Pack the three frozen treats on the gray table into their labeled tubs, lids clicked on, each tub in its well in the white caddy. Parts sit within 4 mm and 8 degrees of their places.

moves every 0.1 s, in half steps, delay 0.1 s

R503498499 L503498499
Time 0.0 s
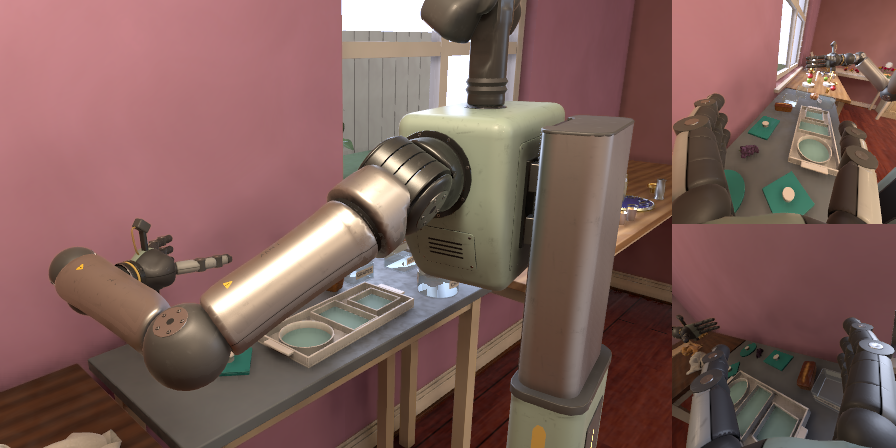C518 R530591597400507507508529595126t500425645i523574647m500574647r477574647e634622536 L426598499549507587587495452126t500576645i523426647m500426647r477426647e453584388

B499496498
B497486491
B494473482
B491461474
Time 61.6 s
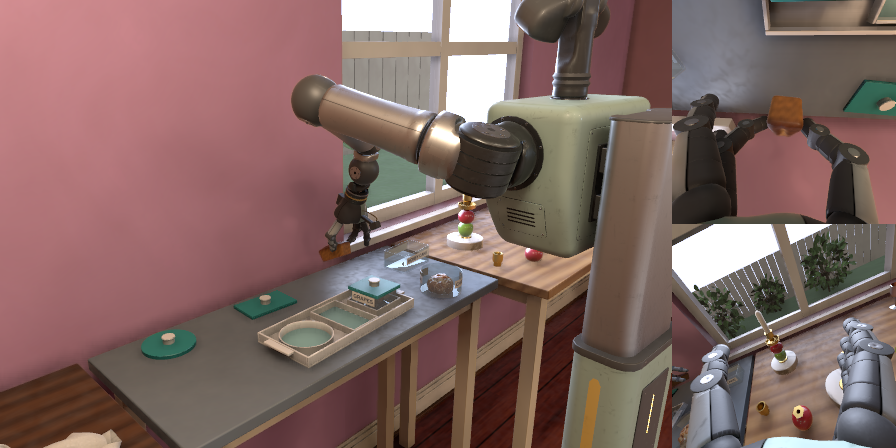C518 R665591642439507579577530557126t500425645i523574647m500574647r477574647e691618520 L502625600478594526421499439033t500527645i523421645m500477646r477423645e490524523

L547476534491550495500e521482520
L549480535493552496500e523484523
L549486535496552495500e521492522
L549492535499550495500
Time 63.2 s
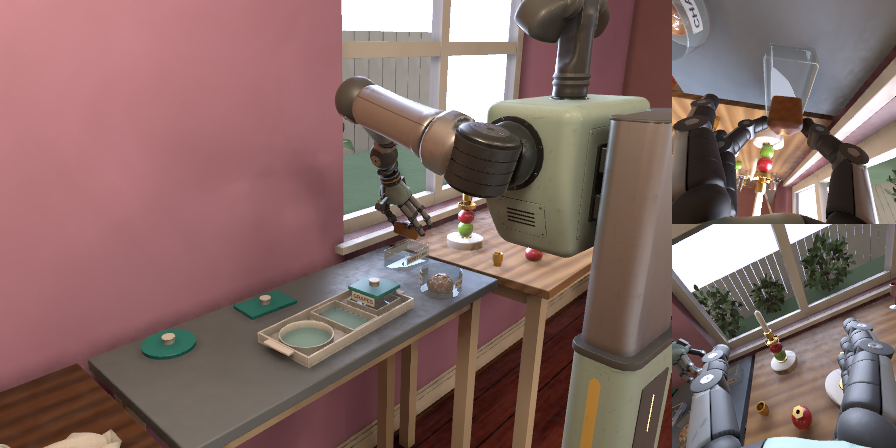C518 R665591643439507579577530557126t500425645i523574647m500574647r477574647e691618520 L546626634528592526425504566033t500527645i523421645m500477646r477423645e510529545

hold
hold
L499498497
hold
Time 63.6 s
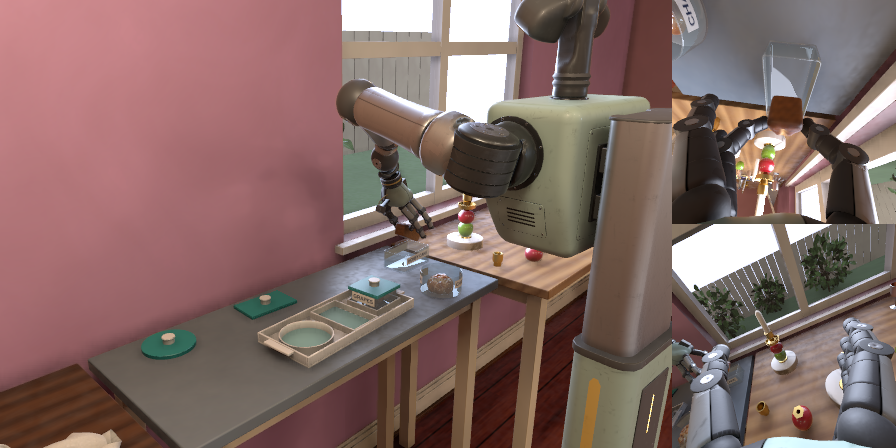C518 R665591642439507579577530557126t500425645i523574647m500574647r477574647e691618520 L546626634528592526425503566033t500527645i523421645m500477646r477423645e511529545

L499500497
L499510497
L498522499497500501500
L499534502495502504500
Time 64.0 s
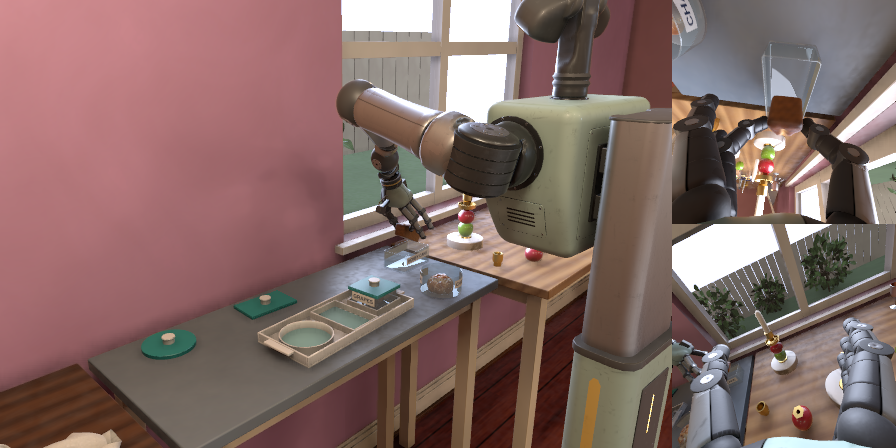C518 R665591642439507579577530557126t500425645i523574647m500574647r477574647e691618520 L546628634528593526425504566033t500527645i523421645m500477646r477423645e511531546

L499540502495502504500
L502544501495500504500
L500542500496500502500
L499534497
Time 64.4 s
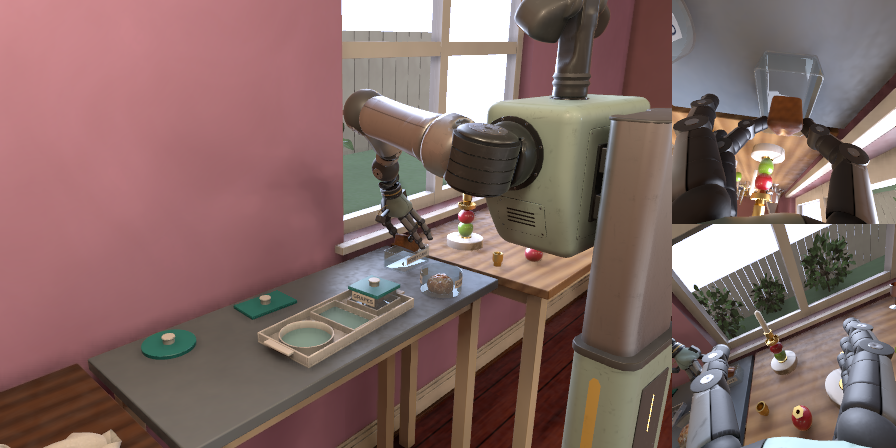C518 R665591643439507579577530557126t500425645i523574647m500574647r477574647e691618520 L546638635525594522426505567033t500527645i523421645m500477646r477423645e516537550

L499520497
L499508497
hold
hold
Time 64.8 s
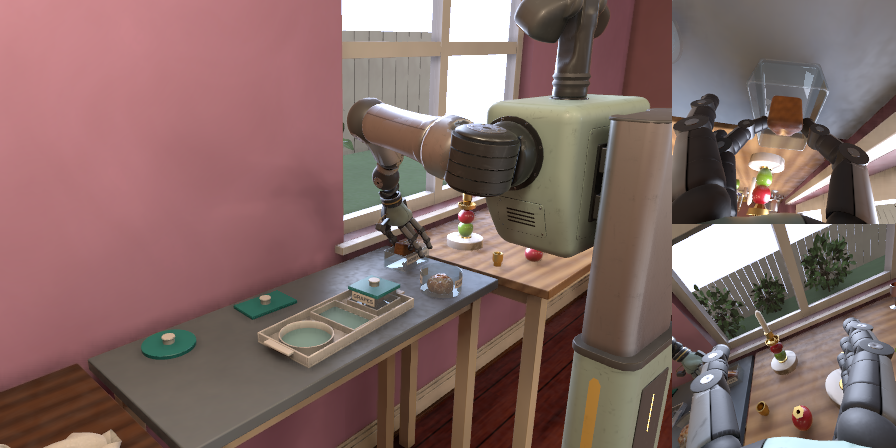C518 R665591642439507579577530557126t500425645i523574647m500574647r477574647e691618520 L546642635525594521426505567033t500527645i523421645m500477646r477423645e516540551

L499498497t500494498m500508498
L499500497t500498499m500503499
L499502497t500501500m500499500
hold
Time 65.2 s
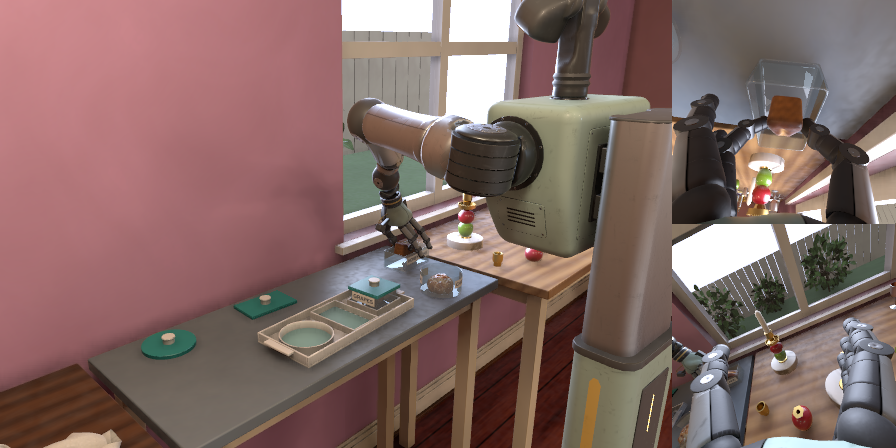C518 R665591642439507579577530557126t500425645i523574647m500574647r477574647e691618520 L546642635525594521426505567034t500528645i523421645m500476646r477423645e516540551

L499494497t500501500
L500490496t500501500m500499500
L499488497t500503500i500498499m500497500r500498499
L499490497t500506500i500491495m500493500r500491495
